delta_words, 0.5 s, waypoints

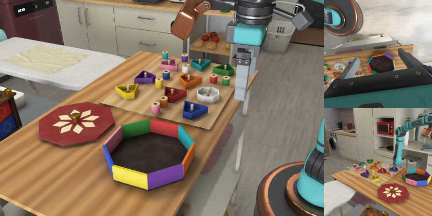R 162 283 571, 0 100 0, -38 0 -93, 110. Base. Camera 579, -1 52 86, 100 2 0

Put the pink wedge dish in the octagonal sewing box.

R left 14 down 17 away 70 tipaway 0 close 72 B500500500
